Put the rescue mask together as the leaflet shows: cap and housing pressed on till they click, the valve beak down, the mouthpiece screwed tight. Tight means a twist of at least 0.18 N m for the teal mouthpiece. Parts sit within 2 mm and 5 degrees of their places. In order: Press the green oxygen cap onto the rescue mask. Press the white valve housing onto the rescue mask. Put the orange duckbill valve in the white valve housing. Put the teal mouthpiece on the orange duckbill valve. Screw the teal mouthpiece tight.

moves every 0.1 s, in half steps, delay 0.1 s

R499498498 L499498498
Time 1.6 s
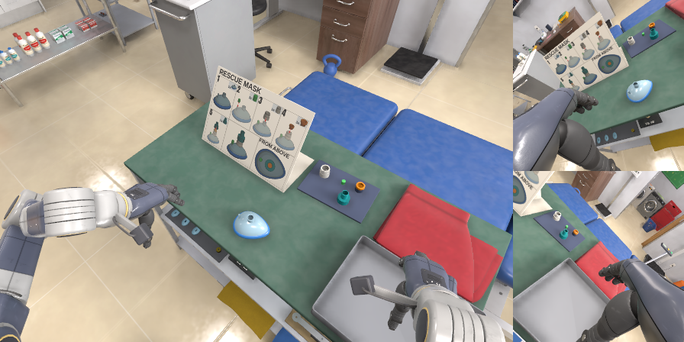C552 R558648291500600500545500589096t515488623i521606624m504606625r487607622l472604602e545663229 L440650331500600500455500411096t515512623i521394624m504394625r487393622l472396602e368642332

R499500498 L499496498
Re495500496 L499488498e500490500
Re491498494 L499478498e499480498
Re489496491 L498472497e499474498
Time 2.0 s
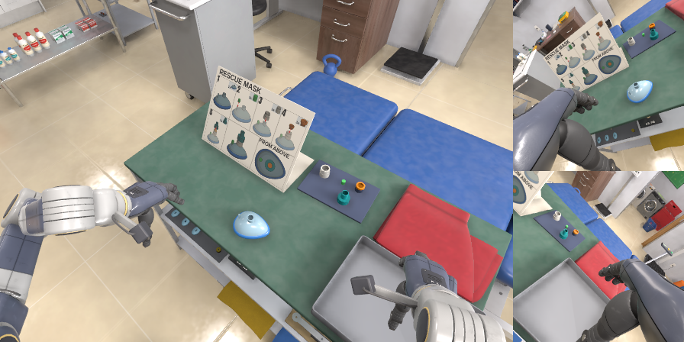C552 R559648291500600500545500589096t515488623i521606624m504606625r487607622l472604602e544663229 L440648331500600500455500411096t515512623i521394624m504394625r487393622l472396602e369641332

Re489494491 L496470498e499472498
Re489494491 L497472500e499474498
R497498500e491494494 L499478498e500480500
L499488498e500488500
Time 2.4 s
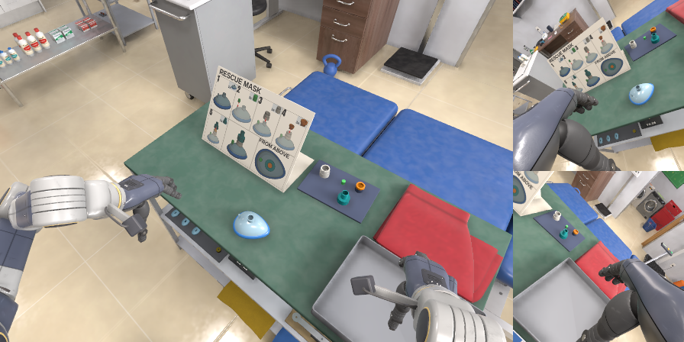C552 R559648291500600500545500589096t515488623i521606624m504606625r487607622l472604602e542661227 L440642331500600500455500411096t515512623i521394624m504394625r487393622l472396602e368635332

hold
hold
hold
R498498497 B500500501
B502497507
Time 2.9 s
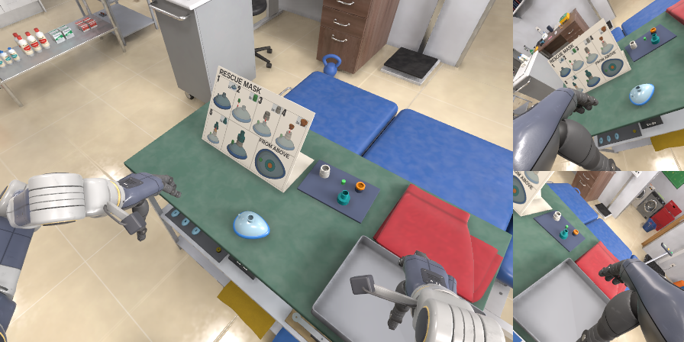C552 R558648291500600500545500589096t515488623i521606624m504606625r487607622l472604602e541661226 L440641331500600500455500411096t515512623i521394624m504394625r487393622l472396602e368633332

B504493518
B507488531
B510483543
B513479554
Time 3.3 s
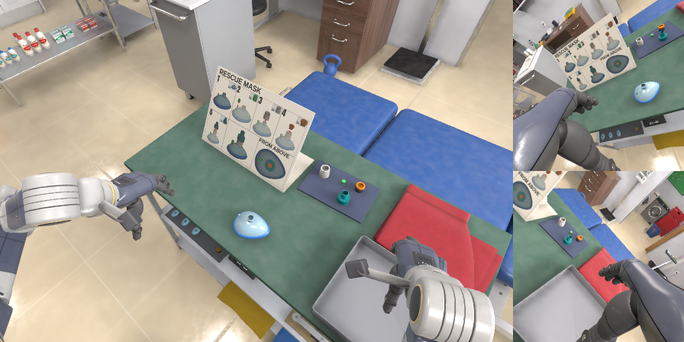C552 R557648300500600500539500592096t515488623i521606624m504606625r487607622l472604602e544661233 L436641332500600500462500408096t515512623i521394624m504394625r487393622l472396602e366633329

B516476562
B517474568
B518473573
L498498497 B519473575
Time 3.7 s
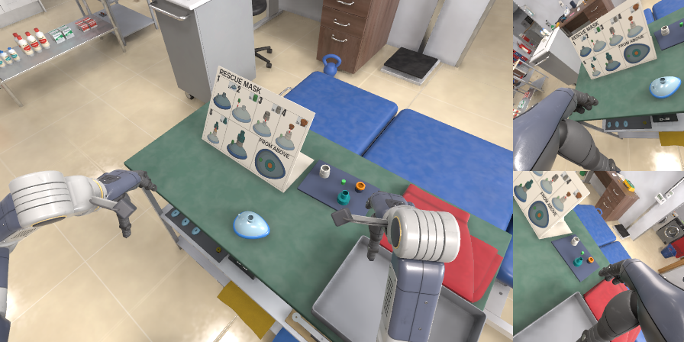C552 R552648327500600500520500598096t515488623i521606624m504606625r487607622l472604602e551661256 L427641334500600500480500402096t515512623i521394624m504394625r487393622l472396602e358634318

B519473574
B517473570
B515475565
B514478557
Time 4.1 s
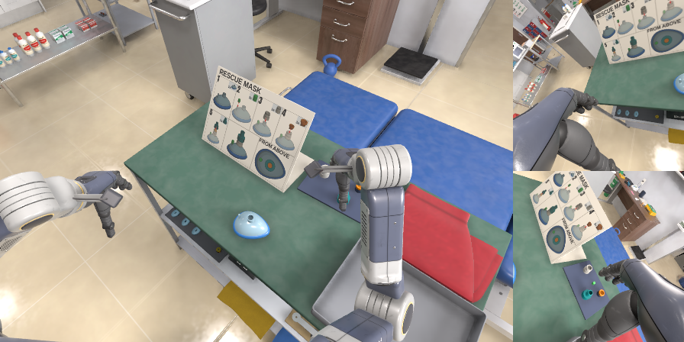C552 R539648355500600500498500600096t515488623i521606624m504606625r487607622l472604602e554661286 L415641335500600500502500400096t515512623i521394624m504394625r487393622l472396602e352633303

B512482547
B509486536
B505491524
B502496511
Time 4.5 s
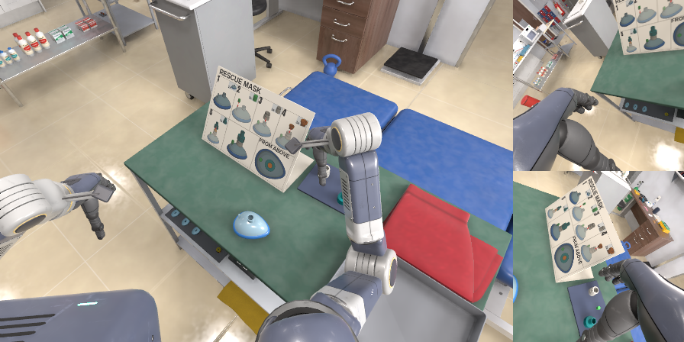C552 R528648370500600500485500599096t515488623i521606624m504606625r487607622l472604602e552661306 L409641334500600500516500401096t515512623i521394624m504394625r487393622l472396602e350633293

hold
hold
hold
hold
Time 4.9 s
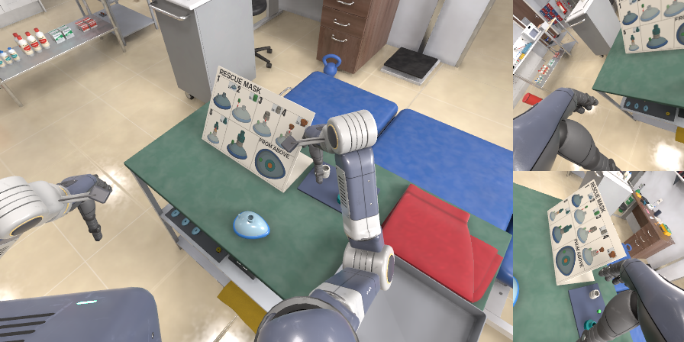C552 R527648370500600500484500599096t515488623i521606624m504606625r487607622l472604602e552661308 L408641333500600500517500401096t515512623i521394624m504394625r487393622l472396602e350633292

hold
hold
hold
hold
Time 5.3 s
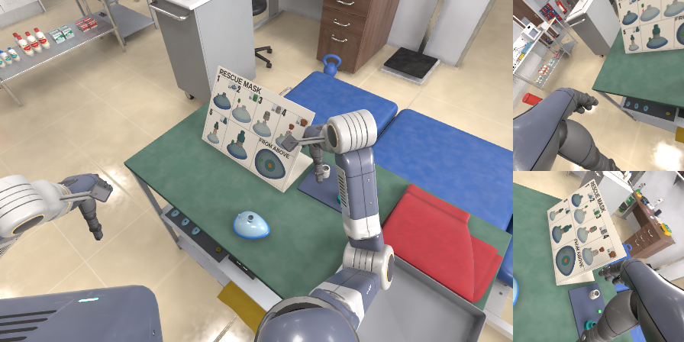C552 R527648371500600500484500599096t515488623i521606624m504606625r487607622l472604602e551661308 L408641333500600500517500401096t515512623i521394624m504394625r487393622l472396602e350633292

hold
Ri501500500m501500500r500484501l500495502
Ri502500500r500456492l502471507
Rm502500500r502437465l506442492
Ri502500500r503451448l507441464
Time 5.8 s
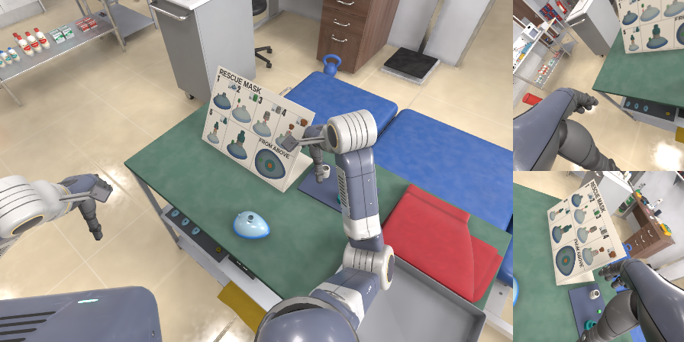C552 R527648371500600500484500599096t515488623i522605624m505606625r487588622l472596606e552661308 L408641333500600500517500401096t515512623i521394624m504394625r487393622l472396602e350633292

Rr502477456l505465455
Rr501496479l501491465
Rr500500495l500500488
Rt500502501i500496501m500498500r500501496l501501494
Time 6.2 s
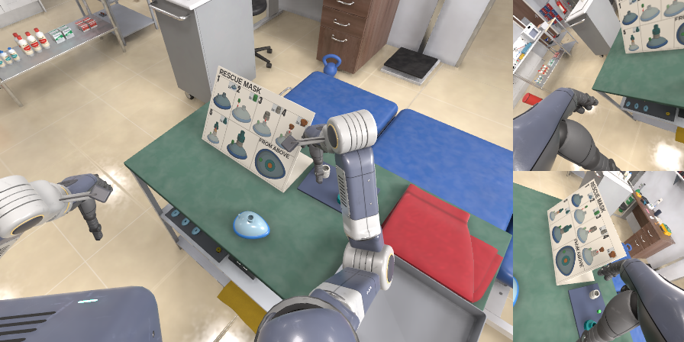C552 R527648371500600500484500599096t515488623i524605624m506606625r490540570l478538565e552661308 L408641333500600500517500401096t515512623i521394624m504394625r487393622l472396602e350633292

R509510506500502500500t500510501i500486501m500489500e509500491
R520524515500504500500t500511501i500486501m500488500e519502482
R534540527500506500500t500514501i500489500m500488500r500500499e515512477
R545554539500510500500t500512500i500490500m500488500e504520478
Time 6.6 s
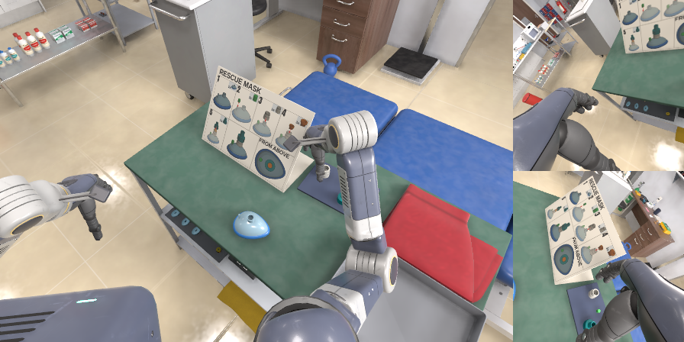C552 R529651372500600499485501599084t515496624i524593626m506597625r490540567l479539560e554661306 L408641333500600500517500401096t515512623i521394624m504394625r487393622l472396602e350633292

R551560544500514500500t500513500i500489500m500488500
R554564545502516499500t500512500i500489500m500488500
R556566544502518499500t500512500i500489500m500488500
R554564545503518500500t500510500i500488500m500488500
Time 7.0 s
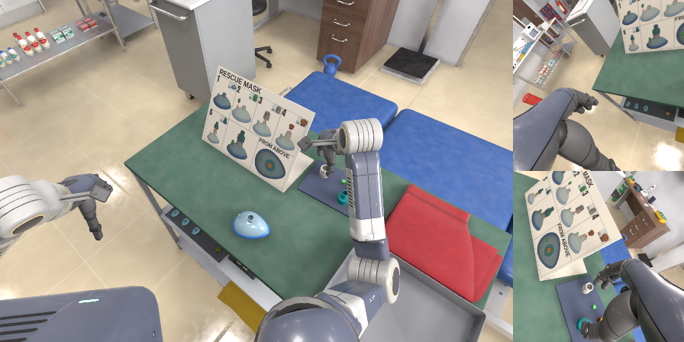C552 R540664382500600499494501600056t515511624i524581626m506583625r490540566l479539559e554665302 L408641333500600500517500401096t515512623i521394624m504394625r487393622l472396602e350633292

R555564547503518500500t500509500i500489500m500488500
R555564547502518499500t500509500i500494500m500495500
R554564545502518499500t500503500i500497500m500495500
R551564544502516499500t500504500
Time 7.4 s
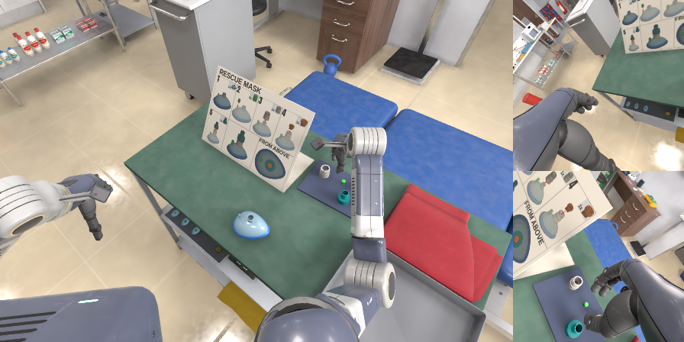C552 R553678393499600499508501600032t515522625i524568626m506570625r490540566l479539559e552668301 L408641333500600500517500401096t515512623i521394624m504394625r487393622l472396602e350633292

R545558539502512499500t500502499i500497499m500497499
R536550531503510498500t500501500i500499500m500499500
R527540520503508498500t500502500
R514530512502504499500t500501500i500501500
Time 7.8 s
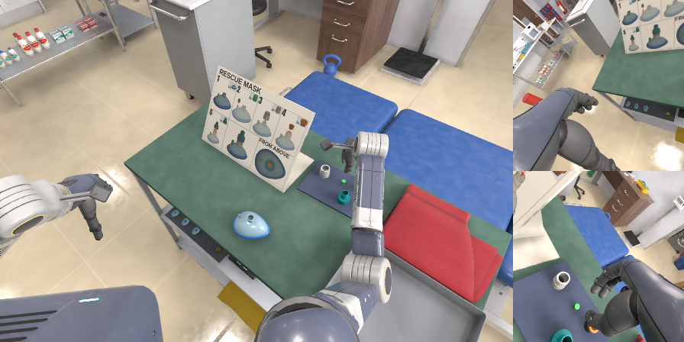C552 R563692401500600499517501598025t515526624i524566625m506567625r490540566l479539559e551667303 L408641333500600500517500401096t515512623i521394624m504394625r487393622l472396602e350633292

R503514505
R500502500
hold
hold
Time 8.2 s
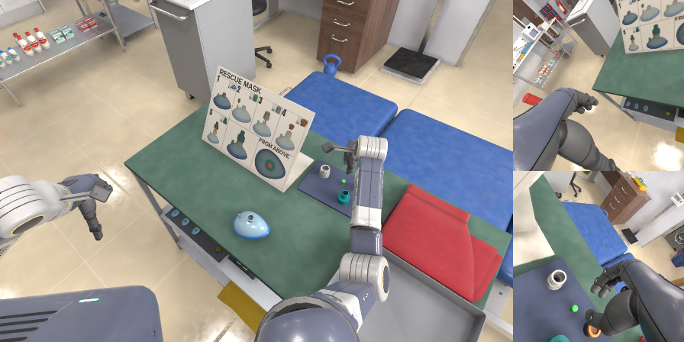C552 R565696403500600500519500598025t515527624i524567625m506567625r490540566l479539559e550667304 L408641333500600500517500401096t515512623i521394624m504394625r487393622l472396602e350633292

hold
hold
R499496496
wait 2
R498498497
hold
R499500498
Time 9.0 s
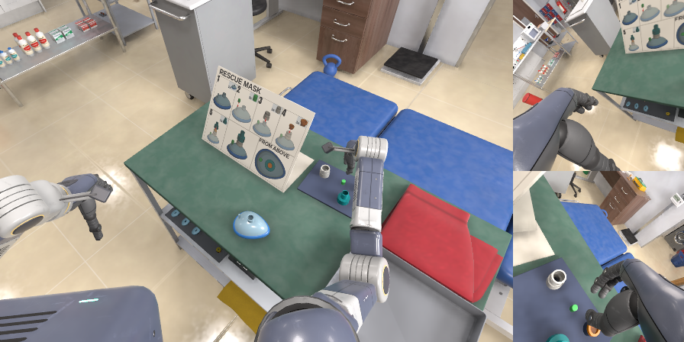C552 R565696403500600500519500598025t515527624i524567625m506567625r490540566l479539559e550668304 L408641333500600500517500401096t515512623i521394624m504394625r487393622l472396602e350633292

R499512498
R499530498
R497548500
R497558500
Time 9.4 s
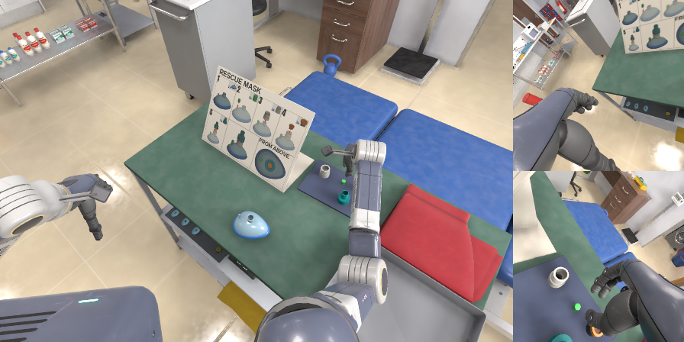C552 R565701403500600500519500598025t515527624i524567625m506567625r490540566l479539559e549669303 L408641333500600500517500401096t515512623i521394624m504394625r487393622l472396602e350633292

R499558498
R499556498
R497546500
R497534500
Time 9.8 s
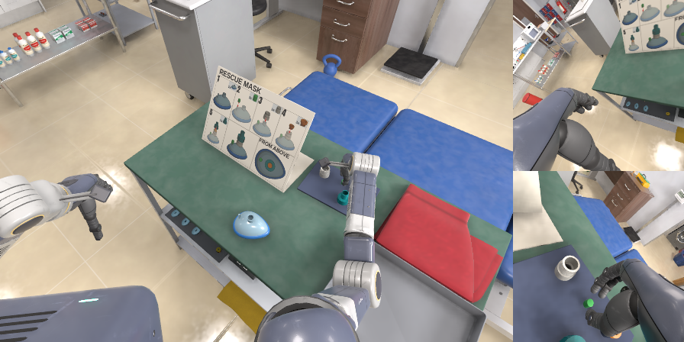C552 R565714403500600499519501598025t515527624i524567625m506567625r490540566l479539559e546672302 L408641333500600500517500401096t515512623i521394624m504394625r487393622l472396602e350633292

R499516498
hold
R500498497
hold
Rt500502500i500498500m500497500
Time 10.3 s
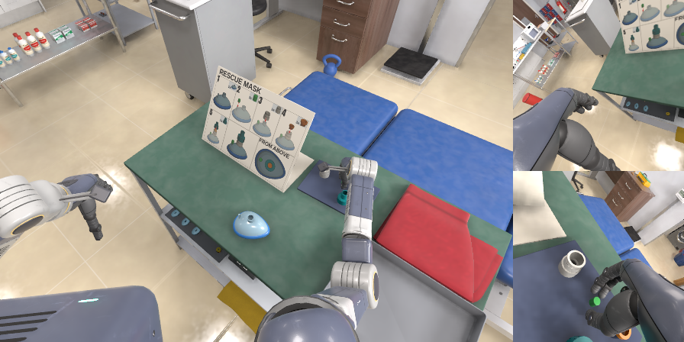C552 R564717403500600500519500598025t515527624i524567625m506567625r490540566l479539559e545673301 L408641333500600500517500401096t515512623i521394624m504394625r487393622l472396602e350633292

Rt500504500i500496500m500495500
Ri500496500m500495500
Rt500504500i500495500m500495500
Rt500503500i500495500m500495500
Rt500503500i500495500m500495500
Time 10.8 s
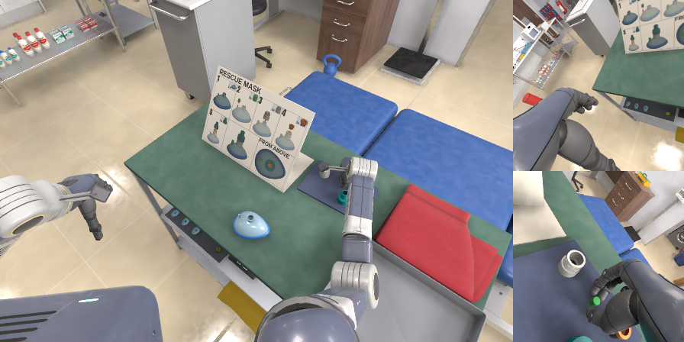C552 R564717403500600500519500598016t515531624i524562625m506562626r490540566l479539559e545673301 L408641333500600500517500401096t515512623i521394624m504394625r487393622l472396602e350633292

Rt499503500i500495500m500495500
Rt499504500i500495500m500495500
Ri500495500m500494500
Rt500499500m500499499
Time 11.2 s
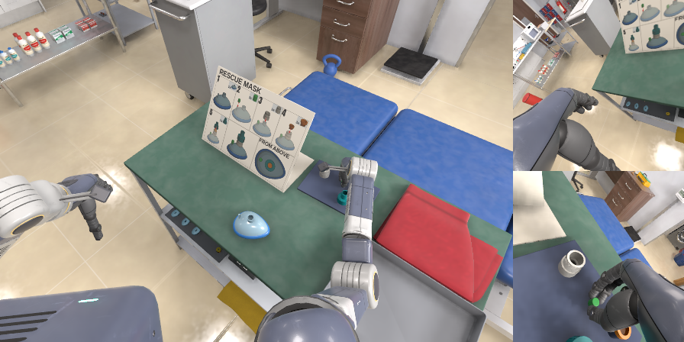C552 R564717403500600500519500598008t515534624i524557626m506556626r490540566l479539559e545673301 L408641333500600500517500401096t515512623i521394624m504394625r487393622l472396602e350633292

Rt501507498i499497499m500496498r500500499
Rt502516494i498494497m500494496r500500497l500500497
R499498498t503524491i498492496m500491495
R499482498t502519494i498493497m500492496r500500497
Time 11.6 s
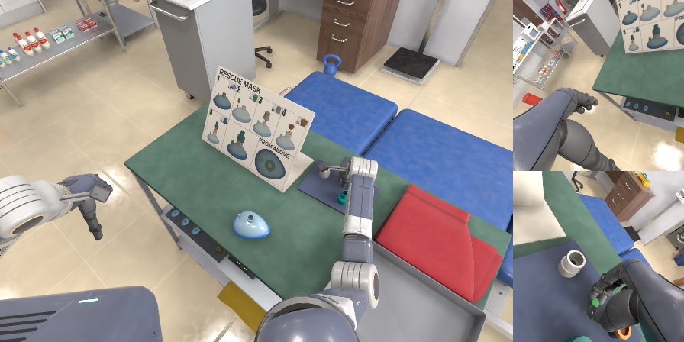C552 R564717403500600500519500598005t515534624i524555625m506555625r490540565l479540559e545673301 L408641333500600500517500401096t515512623i521394624m504394625r487393622l472396602e350633292

R498460497t501517494i498492497r500500497l501500498
R480436490m499491495l501501498
R457424481r500500497l501501498
R426438469503500500500t502518493i498490496m498490495r500500497l500500498e493518483
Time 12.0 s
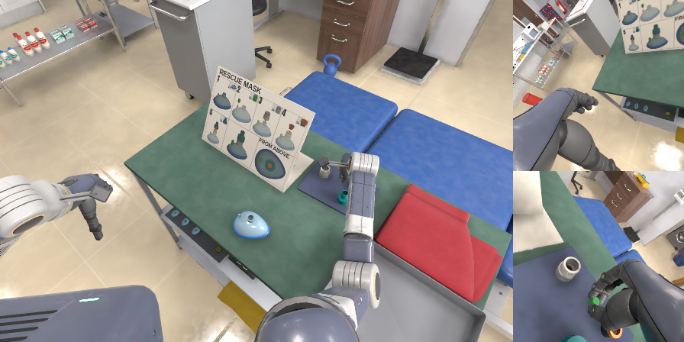C552 R563709403500600500519500598004t515536624i524555625m507555625r490540562l479540555e546672301 L408641333500600500517500401096t515512623i521394624m504394625r487393622l472396602e350633292

R401460458t502519493l500500498
R386478451501500502500m499490495r500501497l500500498
R384486450501500502500l500501498
R382492451501500502500
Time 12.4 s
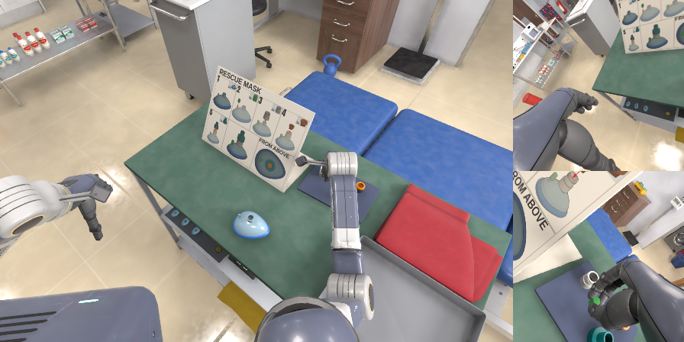C552 R544700395500600502519498598002t516537624i525555625m505554625r490540559l479540553e542679296 L408641333500600500517500401096t515512623i521394624m504394625r487393622l472396602e350633292

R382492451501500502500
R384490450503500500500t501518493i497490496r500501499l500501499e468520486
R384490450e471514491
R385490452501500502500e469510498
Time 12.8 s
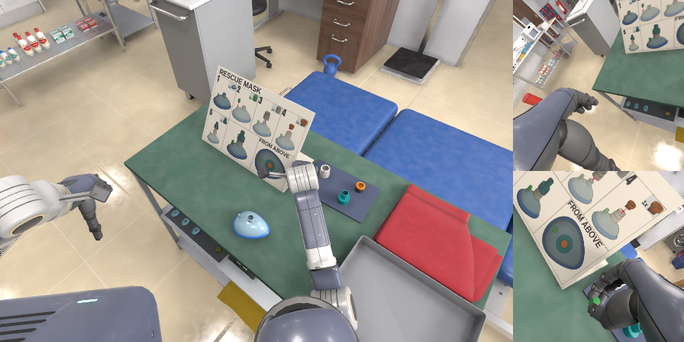C552 R518697385500600505520496598002t516537624i525555625m506554625r490541557l478541552e534685291 L408641333500600500517500401096t515512623i521394624m504394625r487393622l472396602e350633292

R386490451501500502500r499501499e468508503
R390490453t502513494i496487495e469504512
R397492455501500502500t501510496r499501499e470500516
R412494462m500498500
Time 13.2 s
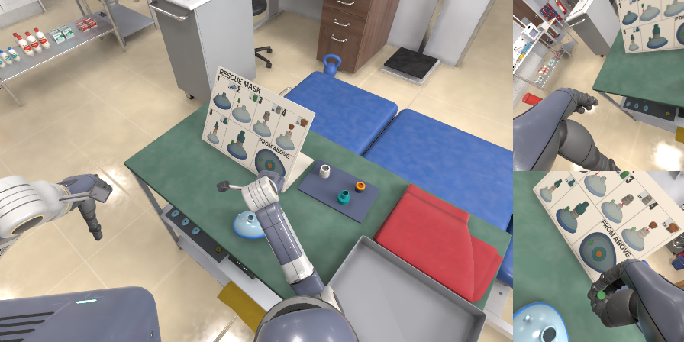C552 R493695375499600506520494598000t517546621i525554625m505546621r490542556l478542551e527687291 L408641333500600500517500401096t515512623i521394624m504394625r487393622l472396602e350633292

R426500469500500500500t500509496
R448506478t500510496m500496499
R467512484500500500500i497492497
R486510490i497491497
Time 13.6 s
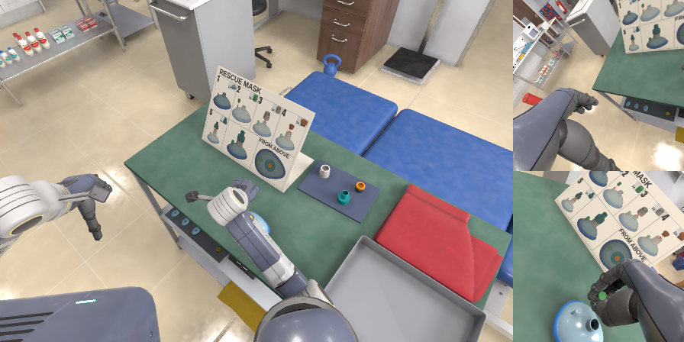C552 R476695368499600507520494598000t517547621i525553625m505547622r489543556l478542551e521687294 L407641333500600500517500401096t515512623i521394624m504394625r487393622l472396602e350633292

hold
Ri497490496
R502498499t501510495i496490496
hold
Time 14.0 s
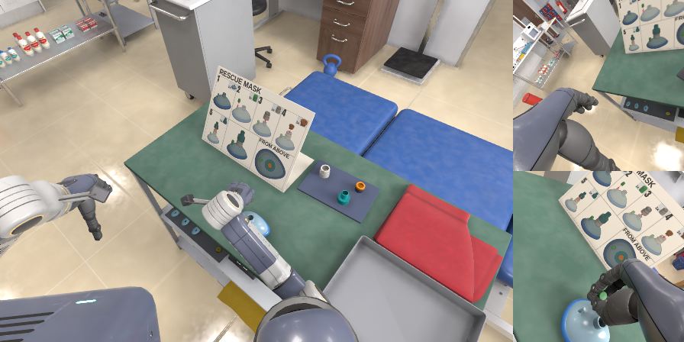C552 R474697367499600507520494598000t516548621i525553625m505547622r489543556l478542551e521688293 L408641333500600500517500401096t515512623i521394624m504394625r487393622l472396602e350633292

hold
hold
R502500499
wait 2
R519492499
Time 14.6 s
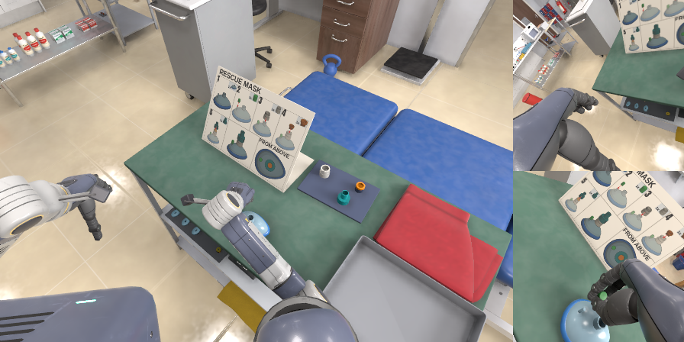C552 R474697368499600507520494598000t516548621i525553625m505547622r489543556l478542551e521688293 L408641333500600500517500401096t515512623i521394624m504394625r487393622l472396602e350633292

R537488501
R561498503497498500500
R580512502497496500500
R591522504497496500500e525512455
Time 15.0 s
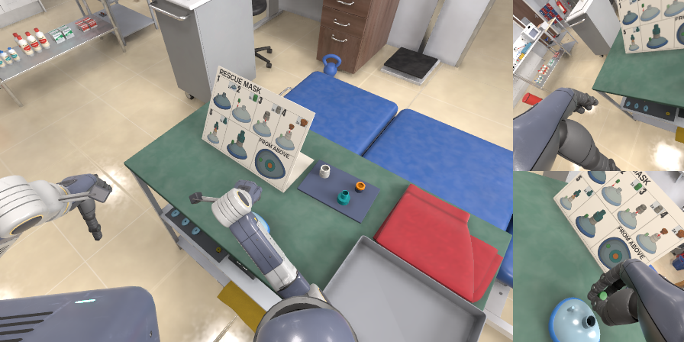C552 R482696368499600506520495598000t516548621i525553625m505547622r489543556l478542551e523688291 L407641333500600500517500401096t515512623i521394624m504394625r487393622l472396602e350633292

R593528503494496499500
R586540503494496499500
R574552504
R551558503497498500500
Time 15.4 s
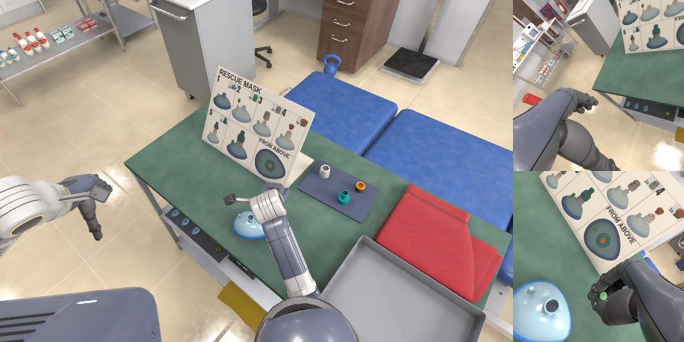C552 R501703369499600502517498599000t516548621i525553625m505547622r489543556l478542551e526691280 L408641333500600500517500401096t515512623i521394624m504394625r487393622l472396602e350633292

R530558501
R514546500499498498500
R506532498
R503516498
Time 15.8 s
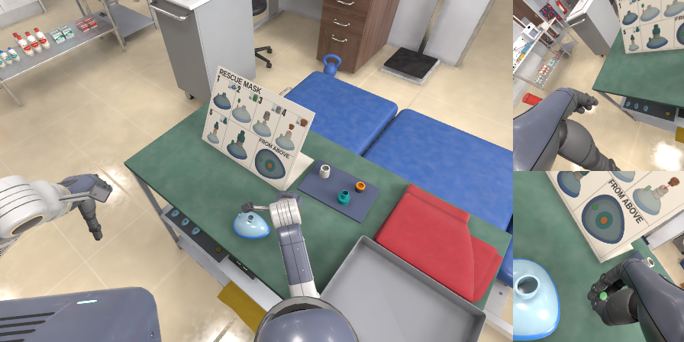C552 R509715370499600500515500599000t516548621i525553625m505547622r489543556l478542551e524693273 L408641333500600500517500401096t515512623i521394624m504394625r487393622l472396602e350633292

hold
hold
R499498498
R499500498
R499506498
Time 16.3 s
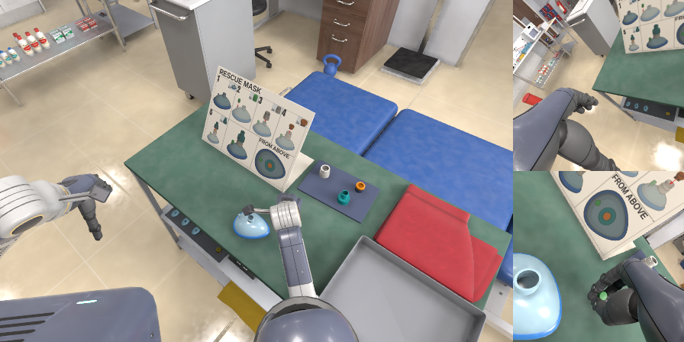C552 R510717370500600500515500599000t516548621i525553625m505547622r489543556l478542551e523694272 L408641333500600500517500401096t515512623i521394624m504394625r487393622l472396602e350633292

R499512498
R499510498
hold
hold
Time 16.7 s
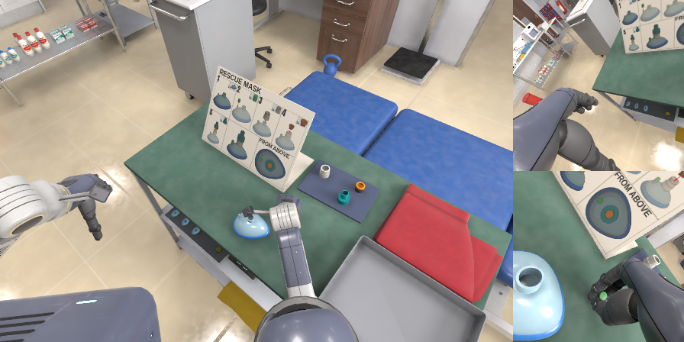C552 R509719370500600500515500599000t516548621i525553625m505547622r489543556l478542551e522694271 L408641333500600500517500401096t515512623i521394624m504394625r487393622l472396602e350633292

hold
Rt501507497i497491497m501497499r500500501l500500501
Rt500498500i499498498m501503501r500500503l501498502
Rt499488503i500505500m501511503r501498508l501499505
Rt498485504i500508501m501513503r500499506l501498504
Ri499507500m501514502l500499503
